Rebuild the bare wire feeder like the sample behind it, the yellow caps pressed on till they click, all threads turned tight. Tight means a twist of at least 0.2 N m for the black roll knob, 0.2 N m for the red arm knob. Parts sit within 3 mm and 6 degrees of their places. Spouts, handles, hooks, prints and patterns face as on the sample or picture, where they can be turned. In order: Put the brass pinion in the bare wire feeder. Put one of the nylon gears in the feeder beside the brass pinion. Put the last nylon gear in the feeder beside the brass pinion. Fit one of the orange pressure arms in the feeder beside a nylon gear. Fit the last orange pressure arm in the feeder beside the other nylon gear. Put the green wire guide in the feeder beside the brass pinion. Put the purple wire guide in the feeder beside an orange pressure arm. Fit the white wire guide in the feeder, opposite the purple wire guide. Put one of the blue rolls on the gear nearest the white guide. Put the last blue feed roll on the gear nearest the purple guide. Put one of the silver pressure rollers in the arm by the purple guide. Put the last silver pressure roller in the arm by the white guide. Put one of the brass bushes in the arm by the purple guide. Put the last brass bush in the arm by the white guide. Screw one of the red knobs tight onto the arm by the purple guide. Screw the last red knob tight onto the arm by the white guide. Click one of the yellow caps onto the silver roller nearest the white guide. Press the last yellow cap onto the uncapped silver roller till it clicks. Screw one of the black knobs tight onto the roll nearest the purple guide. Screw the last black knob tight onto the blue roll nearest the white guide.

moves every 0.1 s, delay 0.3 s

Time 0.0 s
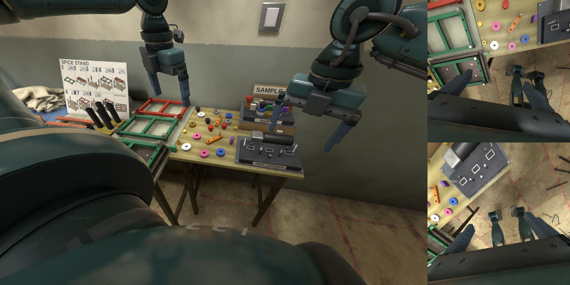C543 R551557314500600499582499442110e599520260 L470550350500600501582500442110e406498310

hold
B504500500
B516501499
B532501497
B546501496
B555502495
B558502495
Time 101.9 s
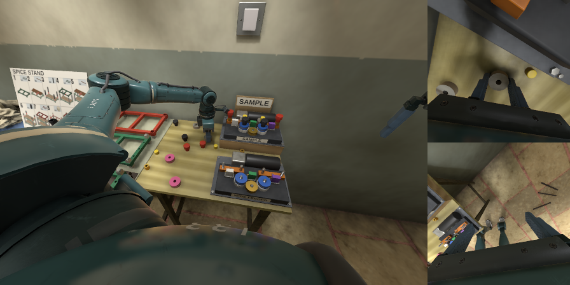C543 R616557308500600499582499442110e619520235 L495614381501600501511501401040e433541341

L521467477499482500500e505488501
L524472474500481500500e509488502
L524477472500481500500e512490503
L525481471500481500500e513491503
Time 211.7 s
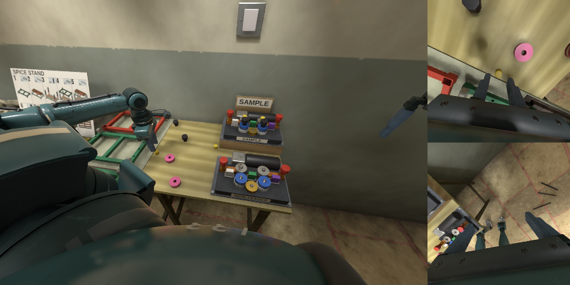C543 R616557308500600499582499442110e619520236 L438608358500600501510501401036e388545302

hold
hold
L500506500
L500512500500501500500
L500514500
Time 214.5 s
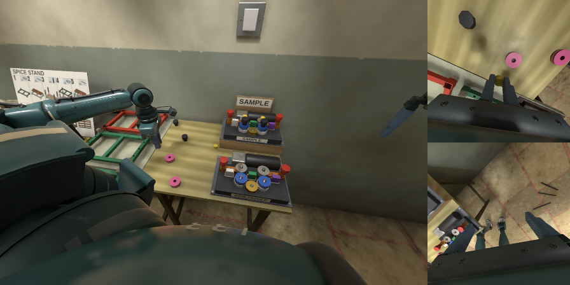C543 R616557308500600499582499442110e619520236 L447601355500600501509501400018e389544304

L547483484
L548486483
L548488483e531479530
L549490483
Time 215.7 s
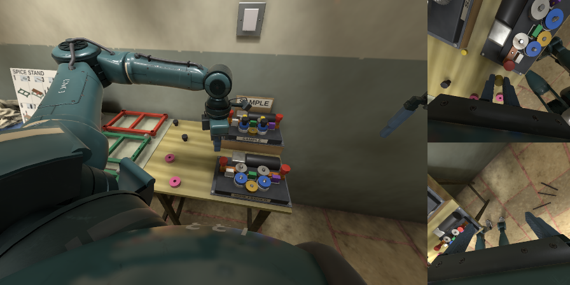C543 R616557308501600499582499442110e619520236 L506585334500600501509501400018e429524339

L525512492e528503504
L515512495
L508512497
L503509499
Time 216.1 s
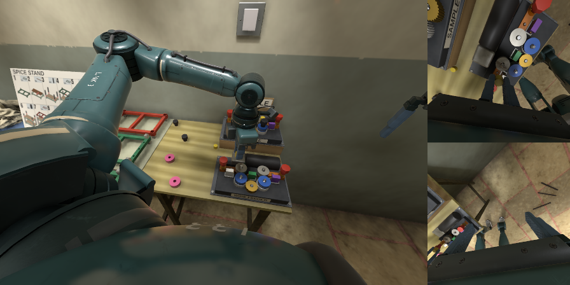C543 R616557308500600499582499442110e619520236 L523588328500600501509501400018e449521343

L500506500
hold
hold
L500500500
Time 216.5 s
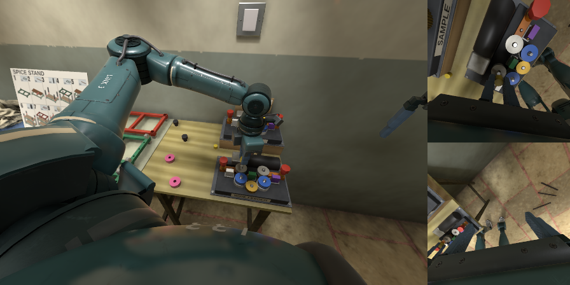C543 R616557308500600499582499442110e619520236 L526593327501600501509501400018e454523344

hold
L500501500
L500506500
L501512500
L501514500
L500513500
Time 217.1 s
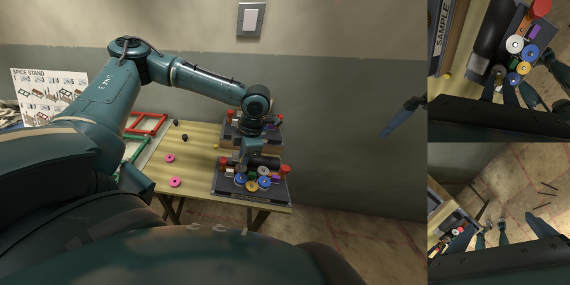C543 R616557308500600499582499442110e619520236 L526594327501600501509501400018e454524344

L500510500
L500507500
hold
hold
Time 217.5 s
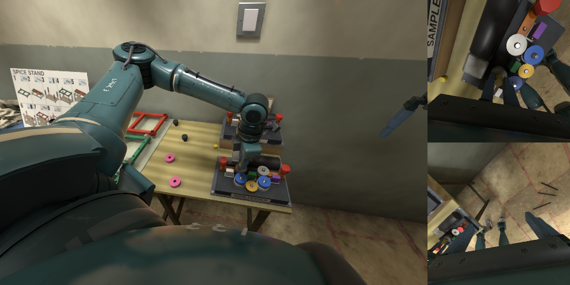C543 R616557308500600499582499442110e619520236 L526599327501600501509501400018e455526345

hold
L500498500
L500492500
L500488500
L500487500
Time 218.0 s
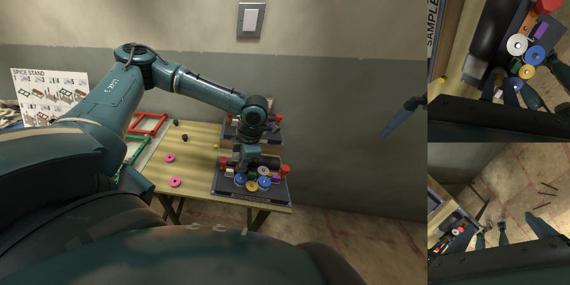C543 R616557308500600499582499442110e619520236 L526600327501600501509501400018e455527345

L500489500
L500491500
L500495500
hold
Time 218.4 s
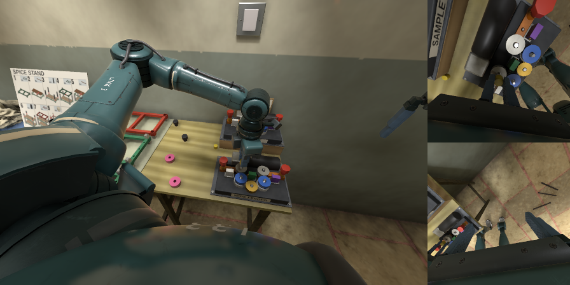C543 R616557308500600499582499442110e619520236 L526595327501600501509501400018e454525344

hold
L500507501e501499500
L500514500
L500515500
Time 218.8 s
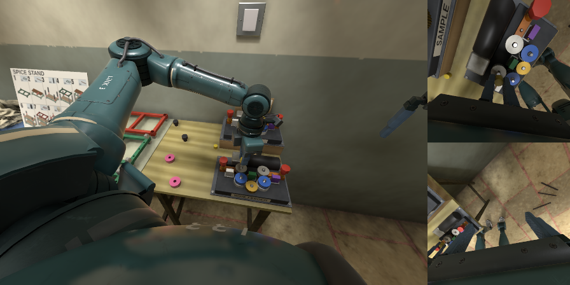C543 R616557308500600499582499442110e619520236 L526593327501600501509501400018e454524344

L500513500
L500510500
L500508500
L500506500
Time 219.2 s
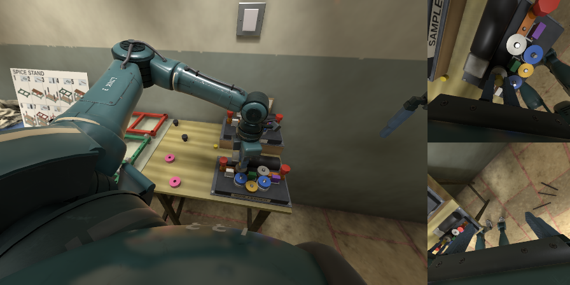C543 R616557308500600499582499442110e619520236 L526598327501600501509500400018e455525344

hold
hold
L499504500
L499503500
hold
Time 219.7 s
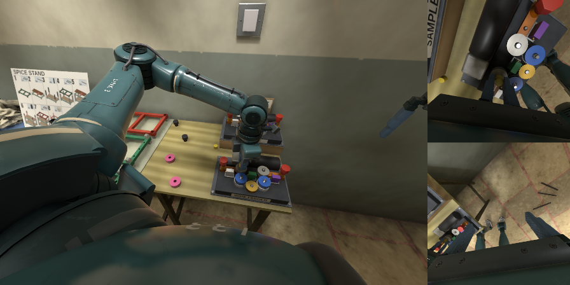C543 R616557308500600499582499442110e619520236 L526600328501600501509501400018e455526345

L500498499
L501499499
hold
L501500500
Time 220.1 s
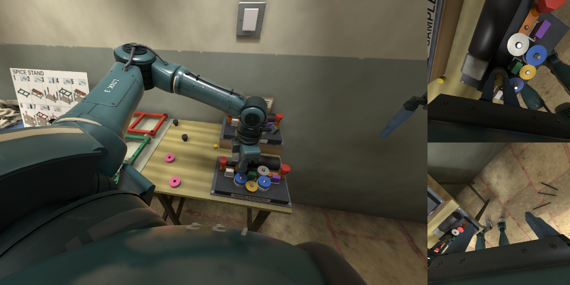C543 R616557308500600499582499442110e619520236 L526601327501600501509500400018e455527345

L501500501
hold
L500500501
hold
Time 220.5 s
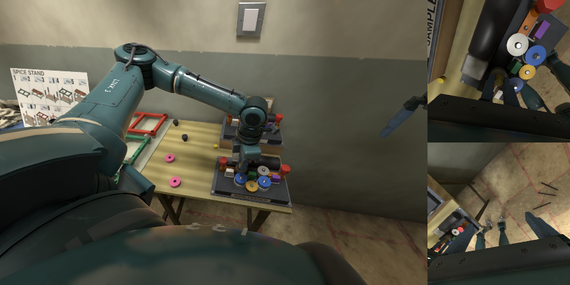C543 R616557308500600499582499442110e619520236 L526600327501600501509501400018e455527345

hold
L499500500
hold
L500500500
L501501500
hold
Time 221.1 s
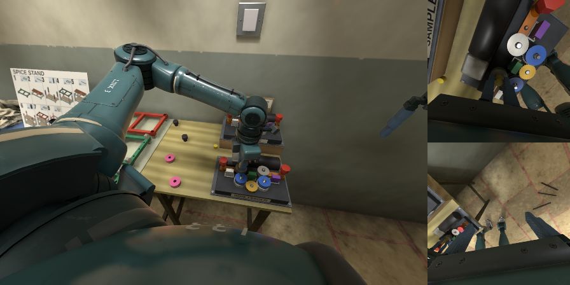C543 R616557308500600499582499442110e619520236 L526601327501600500509500400018e455527345

L500502500
hold
hold
hold
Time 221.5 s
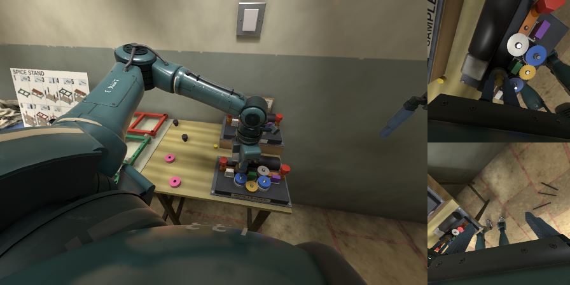C543 R616557308500600499582499442110e619520236 L526601327501600501509501400018e455527345

L500502500
L500505500
L500509501
L500514500
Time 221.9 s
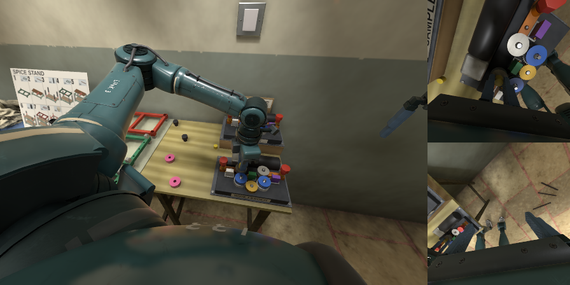C543 R616557308500600499582499442110e619520236 L526601327501600501509501400018e455527345

L500519501500500500500
L500522501
hold
L499519501
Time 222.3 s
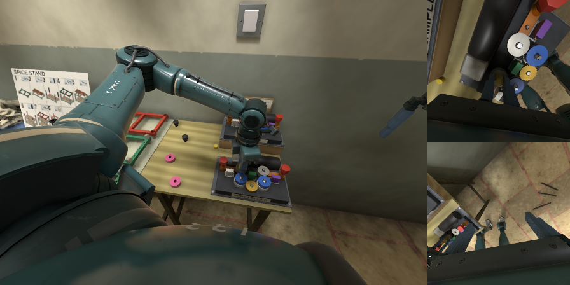C543 R616557308501600499582499442110e619520236 L527602328501600501509501400018e456528345

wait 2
L499513501
L499507501
L499502501
L500499501
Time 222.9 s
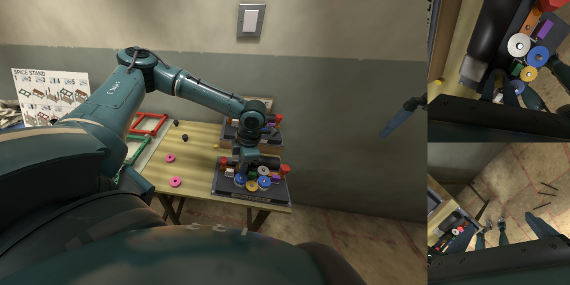C543 R616557308501600499582499442110e619520236 L527603328501600501509501400018e456529346

L500498501
hold
hold
L500499501500500500510
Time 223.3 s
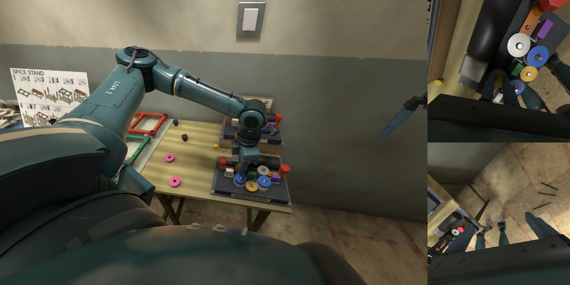C543 R616557308500600499582499442110e619520236 L526602327501600501509501400018e455528345

L500498501500500500506
L500492501e499492499
L499484502
L496477508
L490474518500500499505
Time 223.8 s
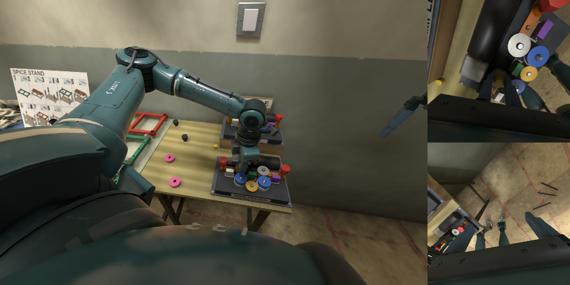C543 R616557308500600499582499442110e619520236 L526602328501600501509500400025e455528345

L483479530
L477487539500500498504
L475497543500500498500
L474504545501500498500e473507495
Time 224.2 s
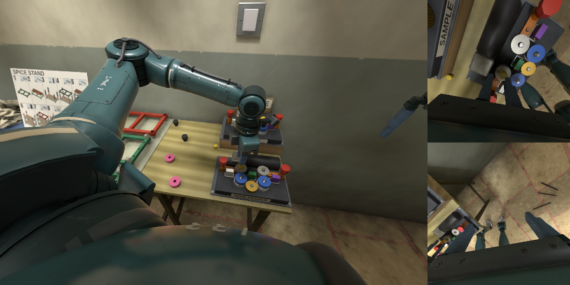C543 R616557308500600499582499442110e619520236 L524594331502600501509501400028e451524344

L475511543e477507495
L476516542501500498500e482510496
L479524536e486512497
L483528530500500498503e490511498
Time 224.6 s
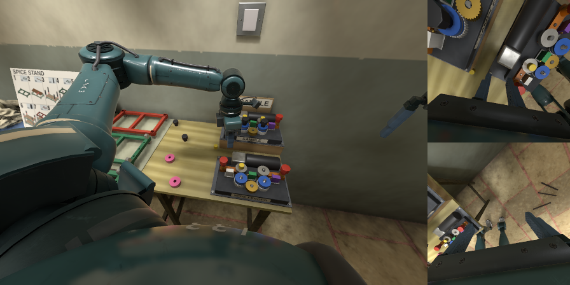C543 R616557308500600499582499442110e619520236 L514591348505600501509501400032e438526342

L489528519
L494524510
L497519504
L499514501
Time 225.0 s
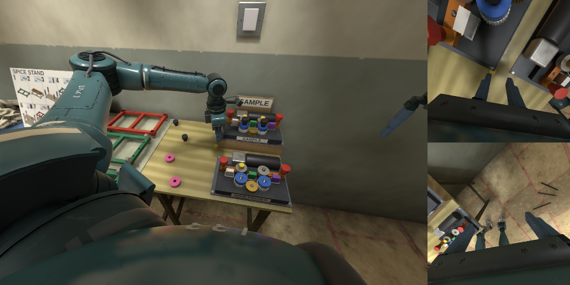C543 R616557308500600499582499442110e619520236 L506600364507600501509500400033e431530341

L500509500
L501506500
hold
hold
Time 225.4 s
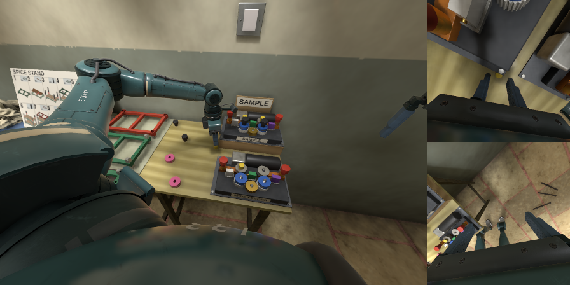C543 R616557308500600499582499442110e619520236 L504608367508600501509500400035e432534341

hold
L500506499
L500512499
L500515500
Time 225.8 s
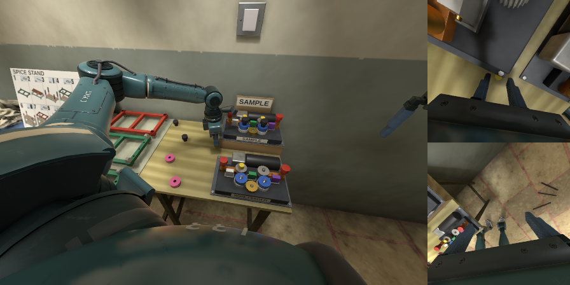C543 R616557308500600499582499442110e619520236 L504610367508600501509500400035e432534341

L500513500
L499510500
L500506500
L500503500
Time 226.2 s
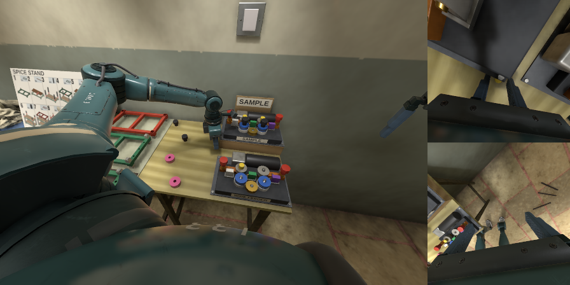C543 R616557308500600499582499442110e619520236 L504614367508600501509500400035e433536341

hold
hold
L500500500500500500474
hold
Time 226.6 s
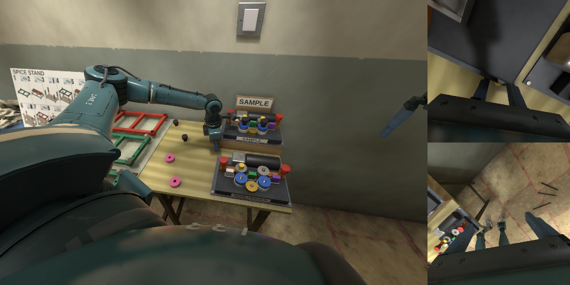C543 R616557308500600499582499442110e619520236 L504617367508600501509500400035e433537342

hold
hold
hold
hold
hold
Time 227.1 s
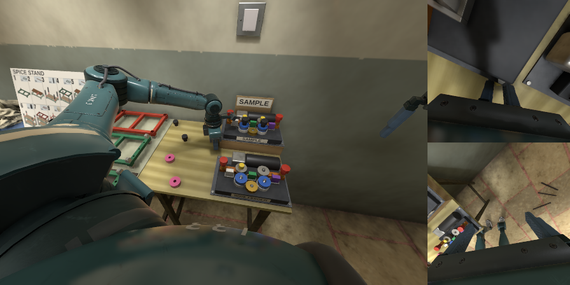C543 R616557308500600499582499442110e619520236 L504617367508600501509500400018e433537342

hold
L500491500
L500480499
L501467499e496486498
L502458498e495482497
L504451496
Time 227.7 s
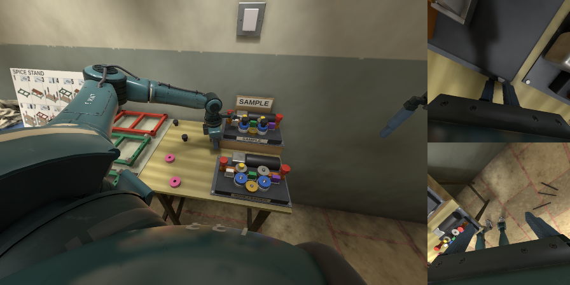C543 R616557308500600499582499442110e619520236 L504614367508600501509500400018e433537341

L506447494
L509446492
L511447489
L514448486e509479499
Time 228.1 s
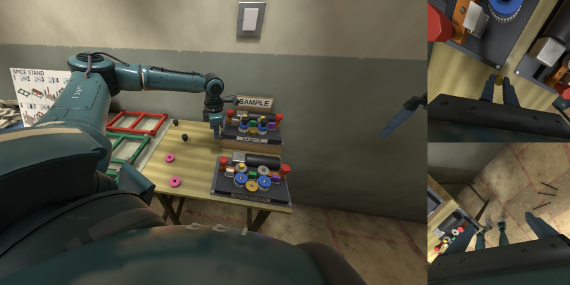C543 R616557308500600499582499442110e619520236 L505596365508600502509501400018e431530340

L517450483e513476499
L521454480
L525457476
L529463472
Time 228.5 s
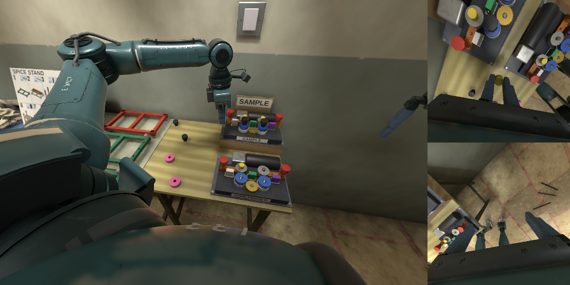C543 R616557308500600499582499442110e619520236 L510574360508600502509501400018e432523340

L532470468
L535483464e531482499
L537495462e533485498
L536511463e534492499
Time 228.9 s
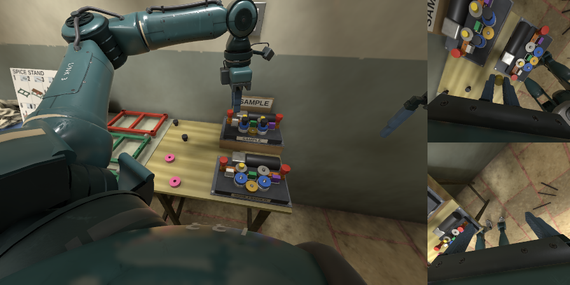C543 R616557308500600499582499442110e619520236 L520557349507600502509501400018e441514340

L533526467e532501501
L527538473e528508503
L522546478e524513504
L515549485500500499500
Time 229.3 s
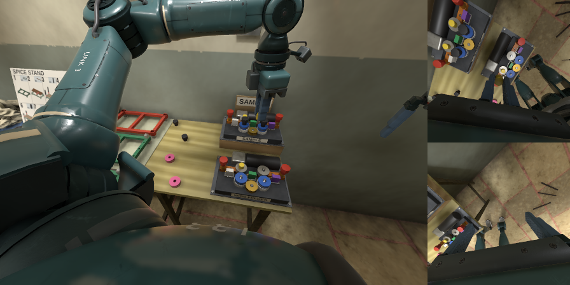C543 R616557308500600499582499442110e619520236 L535557334507600502509501400018e455508339

L510549489
L506544493
L503536497
L501526499e505509502
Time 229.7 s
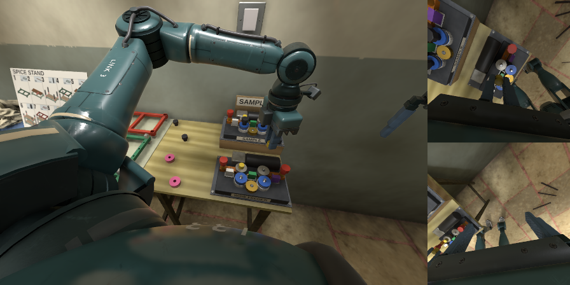C543 R616557308500600499582499442110e619520236 L544576326508600501509501400018e466513341

L500518500
L500511500
L499509500
hold
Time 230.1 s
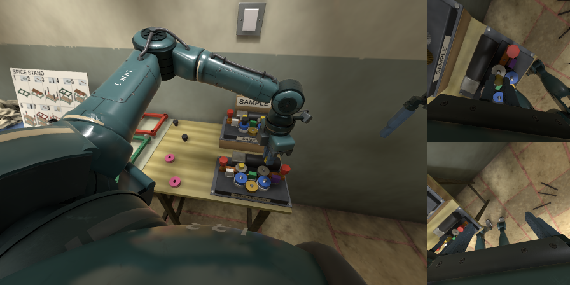C543 R616557308500600499582499442110e619520236 L545590324508600501509500400018e470520342

L500501500
hold
hold
L501506500
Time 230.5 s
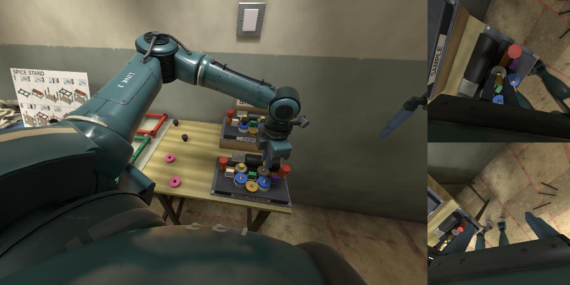C543 R616558308500600499582499442110e619520236 L545593324508600501509500400018e470521343

L501513500
L500515500
L500513500
L500510500
L500507500
L499506500
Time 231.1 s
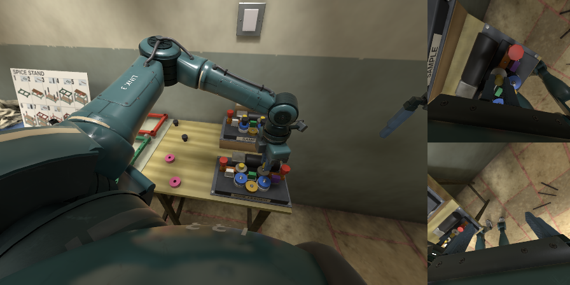C543 R616558308500600499582499442110e619520236 L545597324508600501509500400018e471524343

hold
hold
L499504500
L499503499
L499502499
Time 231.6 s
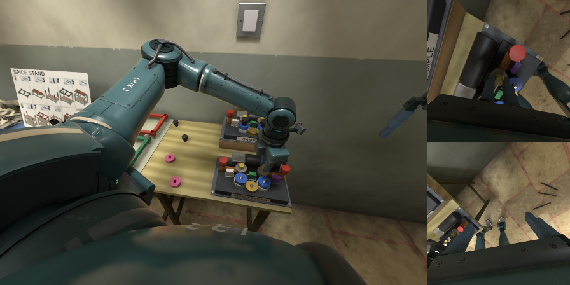C543 R616558308500600499582499442110e619520236 L546599324508600501509501400018e471525343

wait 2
L500502499
L501501500
hold
L501501501
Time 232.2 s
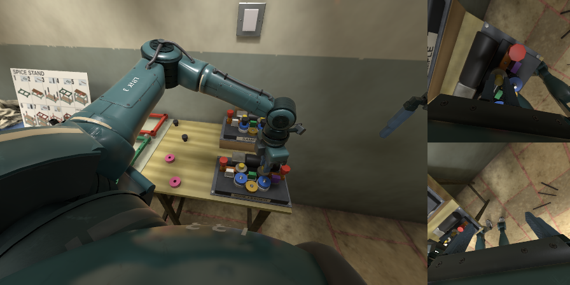C543 R616558308500600499582499442110e619520236 L545599324508600501509501400018e471525343

hold
L500501501
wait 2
L499502500
L500502500
L500503500
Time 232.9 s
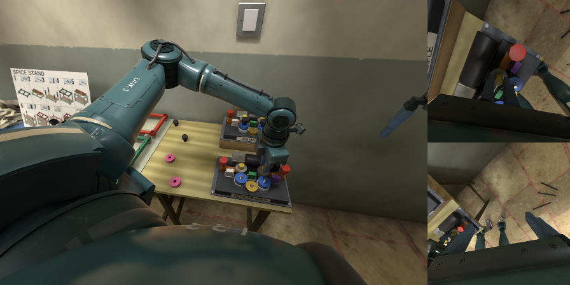C543 R616557308500600499582499442110e619520236 L545599324508600501509500400018e471525343

L501502500
L501502500
hold
hold
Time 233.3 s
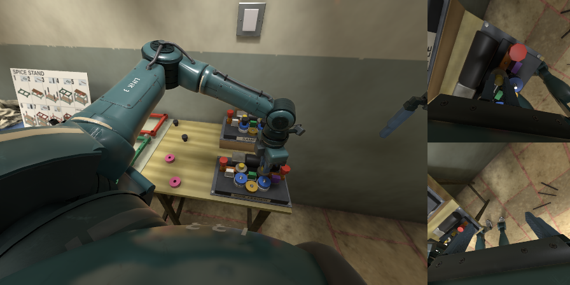C543 R616558308500600499582499442110e619520236 L545600324508600501509500400018e471525343

hold
L500502500
L500505500
L500510500
L500514500
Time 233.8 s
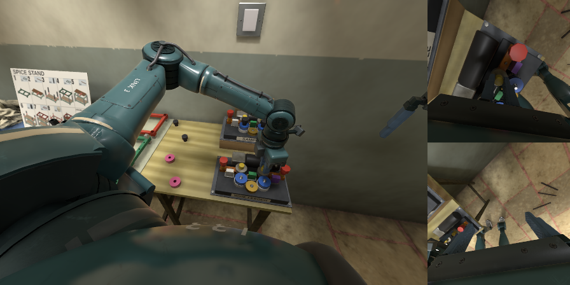C543 R616557308500600499582499442110e619520236 L545601324508600501509500400018e472525343

L500518500e504506500
L501522500e505507500
hold
L500521500
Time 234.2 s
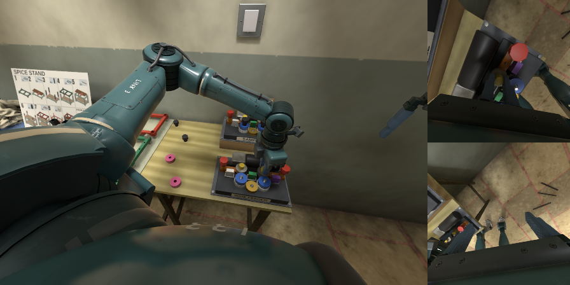C543 R616557308501600499582499442110e619520236 L546602325509600502509501400018e472526344

L500519500
hold
L500518500
L500512500500500501500
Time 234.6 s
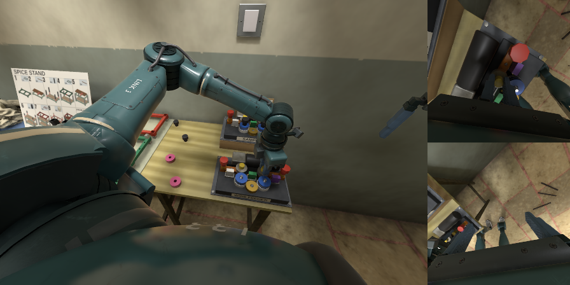C543 R616557308501600499582499442110e619520236 L546603325509600502509501400018e472526344

L500507500
L500502500
L500498500
hold
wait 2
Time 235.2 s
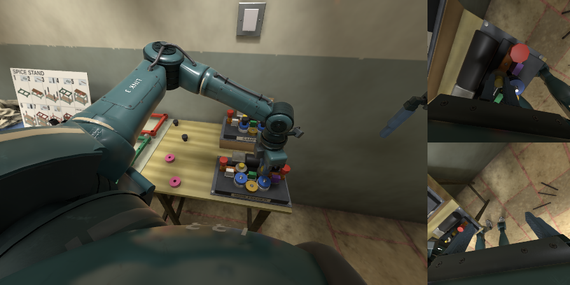C543 R616557308500600499582499442110e619520236 L545602324508600502509501400018e472526343

hold
L500499500500500500510
L500498500500500500506
L499492501500500501500
L498485502500499501500
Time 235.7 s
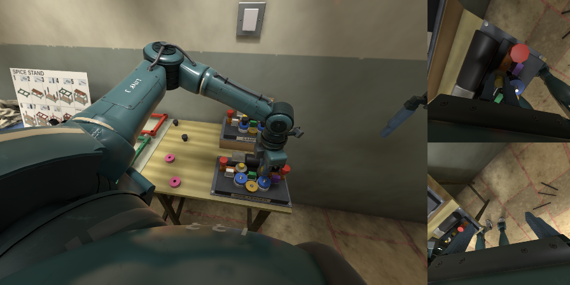C543 R616557308500600499582499442110e619520236 L545602324508600502509501400018e472526343

L490478508500497501500
L479477515500494501503
L468480523500491501500e463489501
L461486527499490501506e456493500
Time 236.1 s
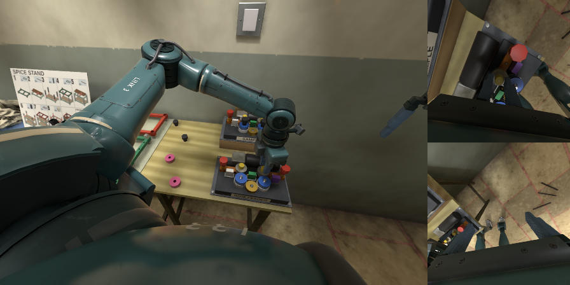C543 R616557308500600499582499442110e619520236 L545599325508600502510501401024e471524343

L457491530499489501500e453499499
L456494530499488501505e454502497
L457497530500487501500e457502494
L456499531500487502504
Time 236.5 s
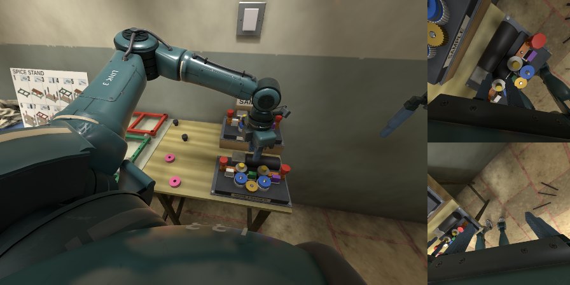C543 R616557308500600499582499442110e619520236 L533590333507600502521501402030e457520343

L456500531500487502500
L457502531500486502505
L456504531499486501500
L456505530499487501500e469508488
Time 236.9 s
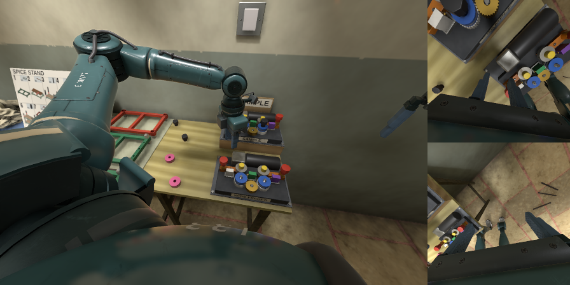C543 R616557308500600499582499442110e619520236 L515588346505600503539500408039e438521341

L457507530500487501500
L457509530500487502500
L457512530499488502500
L459514528499489501500
